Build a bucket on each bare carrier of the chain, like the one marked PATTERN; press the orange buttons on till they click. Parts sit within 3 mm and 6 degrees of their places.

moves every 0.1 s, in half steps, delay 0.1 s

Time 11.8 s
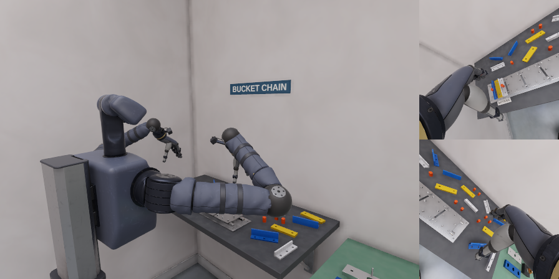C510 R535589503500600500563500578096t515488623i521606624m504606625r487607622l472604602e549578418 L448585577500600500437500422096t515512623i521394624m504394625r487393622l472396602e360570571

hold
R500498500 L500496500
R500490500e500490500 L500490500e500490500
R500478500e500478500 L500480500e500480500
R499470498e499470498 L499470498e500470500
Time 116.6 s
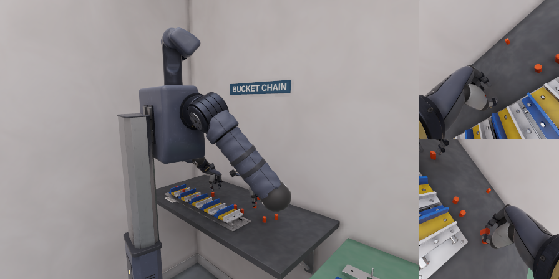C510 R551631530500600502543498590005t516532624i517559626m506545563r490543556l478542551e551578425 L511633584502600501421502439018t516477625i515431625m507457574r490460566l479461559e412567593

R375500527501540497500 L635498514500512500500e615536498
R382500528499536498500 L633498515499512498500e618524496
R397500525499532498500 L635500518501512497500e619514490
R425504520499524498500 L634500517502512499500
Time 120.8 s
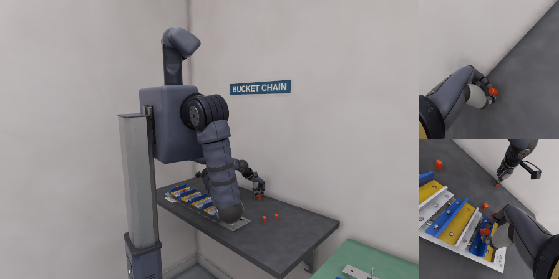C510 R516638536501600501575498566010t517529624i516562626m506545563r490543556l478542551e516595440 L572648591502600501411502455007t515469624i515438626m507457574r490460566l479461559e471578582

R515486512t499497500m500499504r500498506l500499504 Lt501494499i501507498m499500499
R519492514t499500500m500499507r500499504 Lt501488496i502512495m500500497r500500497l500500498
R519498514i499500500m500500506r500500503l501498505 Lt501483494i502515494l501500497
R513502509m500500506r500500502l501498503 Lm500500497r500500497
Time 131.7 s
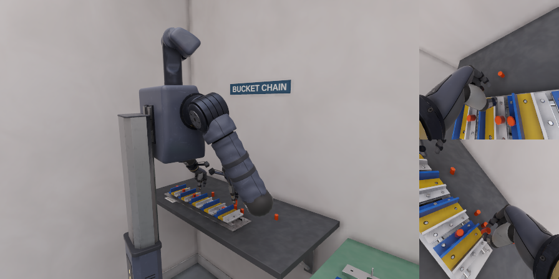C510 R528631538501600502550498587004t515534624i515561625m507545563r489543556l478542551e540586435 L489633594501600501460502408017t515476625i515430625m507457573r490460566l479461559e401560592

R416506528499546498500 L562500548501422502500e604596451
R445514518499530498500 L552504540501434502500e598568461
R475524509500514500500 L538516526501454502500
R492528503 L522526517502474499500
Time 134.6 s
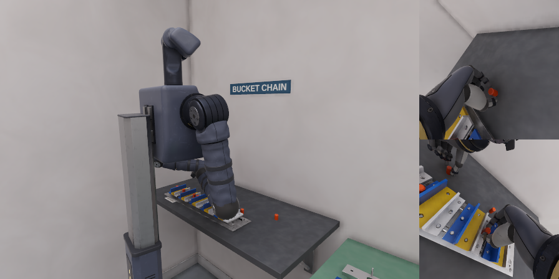C510 R510640543502600502574498567004t516534624i515562625m507545563r489543556l478542551e514595447 L503648606500600502520502402016t515475625i515432626m507457574r490460566l479461560e428586576

R500488500t500498500i500502500 Lt500495500i500506500
R502486499t501497500i500503500 L500498500500500500500t500495500i501506500
R503484501t501496500i500504500 Li501506500
R510484505t500493500i500505500m500500503r500499504l501499503 Lt500495500i501506500
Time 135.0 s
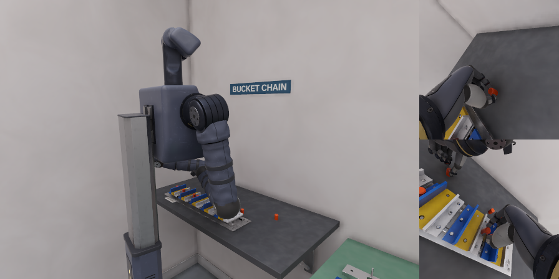C510 R510638543502600502574498567008t517531624i515565625m507545563r489543556l478542551e515595447 L503648606499600502520502402006t515469625i516438626m507457574r490460566l479461560e429586576

R517486513t499494500m500498507r500499503l500499503 Lt500495498i500506498
R521492515499500498500m500498508r500498507l501498506 Lt501489496i501511496m500500497r500500497l500500498
R523498514t499498500m500499507r500499504l500499504 Lt502483494i503516494l501500497
R517504508t499499500m500500502l500500503 Li503515494m500500497r500500497
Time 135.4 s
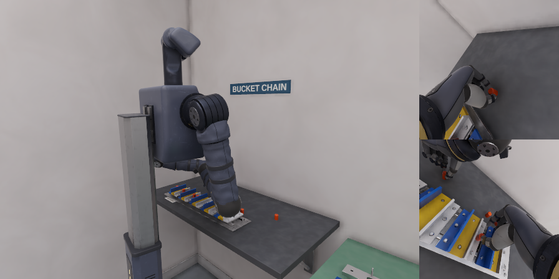C510 R513635545502600501574497567016t516525624i515569625m507543569r490541559l478541554e516595449 L503648606499600502520502402005t515468625i515440626m507457573r490460565l479461559e429586576

R507506503m500500502r500500502l500500502 Lm500500497r500500497l501499497
R502512499m499500502 Li502516494m500500497r500500497
R500518496r500500502 Li502515495m500500497l500500498
R499526491m500501502r500500502l501500501 Lm500500497r500500497l500500498
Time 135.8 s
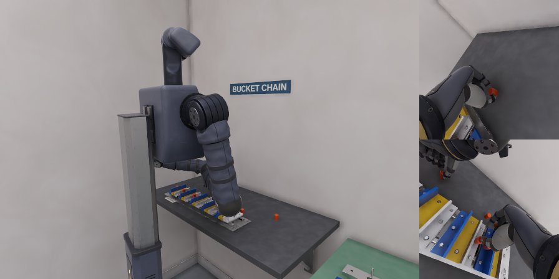C510 R516636546502600502574497567017t515524624i515569625m506543573r490541564l478540558e517594450 L503648605499600502520502402004t515468624i516440625m507457569r490460561l479460555e429586576

R501534490m500501501
R502534492r500500502 L503502501m500500497r500499497l500499498
Rt501497502l500499501
hold
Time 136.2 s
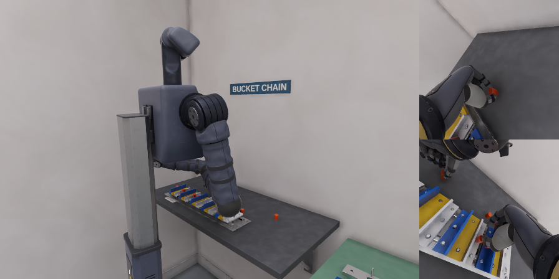C510 R515637546501600502574497567014t514527623i515569625m506543574r490541565l479540559e516594450 L503648605499600502520503402004t515467624i517440626m507456566r490460559l479460553e429586576

Rt501496503 Lm500499498r500499499l500499499
Rt501495503
Rt501494502l501500500
R505534492 L503502505t502484495m500499499r499499499l500499499
Rt501493502 L504502507
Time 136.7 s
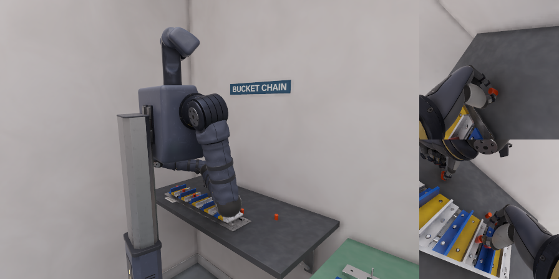C510 R515637546501600502574498567014t514527624i516569625m506543574r490541566l478539560e517594450 L503648605499600502520503402005t515467624i517440626m507455563r490458557l478459552e429586576

hold
Rt502493502
hold
Rt502492501
R501526494 L502496503
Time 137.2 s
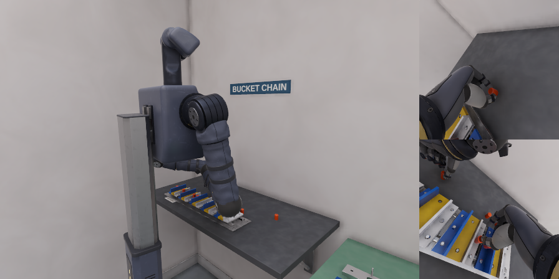C510 R515637546501600502574498567015t515526625i516569625m506543574r490541566l479539560e517594450 L503648605499600502520503402005t515467624i517440626m507455562r490458556l478458551e429586576

R502508499e504500502 L501488502
R502496503 L492468498500508500500e477486519
R501488502t500493501 L475442494500522500500
R510484501501492497500t499498500 L445432488500540500500
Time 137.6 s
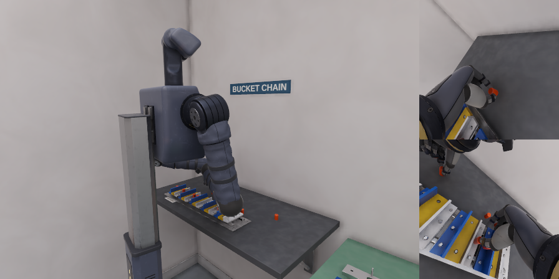C510 R516636546501600501574499567021t516520625i516569625m506543574r490541566l479539560e517595451 L502643606499600503516503401005t515467624i517440626m507455562r490458556l478458551e427585578

R531484500502480499500t499504499 L416436480500558500500t503484495
R559488500500464500500t499505499 L400454476500574500500e365356572
R588496501500448500500t499505499 L393478473500584500500e388314581
R598504501501444502500 L399496472500580500500e435308577
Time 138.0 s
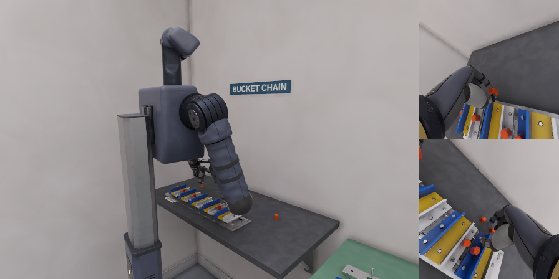C510 R525633547502600501559498581019t515522625i516569625m506543574r490541566l479539560e526592448 L483631601501600503469504405005t516467624i517440626m507455562r490458556l478458551e403564590

R584512501501454502500 L415500474498570501500
R557522500501470502500 L435504480498554501500
R525536498500484500500 L459512488497532499500
R506536498 L476518496497516499500
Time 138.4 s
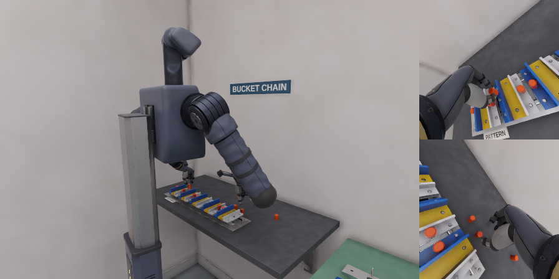C510 R541637547501600502533498594017t515524624i516569625m506543574r490541566l479539560e544584443 L466631596502600502428503430005t516467624i517440626m507455562r490458556l478458551e396529604

R498526501 L490524499
R498514501 L498524501
L503516501
L501508502
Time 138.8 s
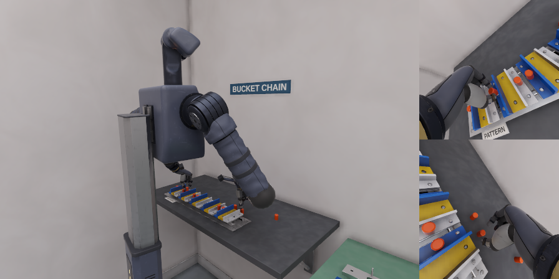C510 R541642547501600502531498595017t515524624i516569625m506543574r490541566l479539560e544584443 L464636595502600501425502434005t516467624i517440626m507455562r490458556l478458551e395530604

R502500499 L500504500
hold
L500500500
hold
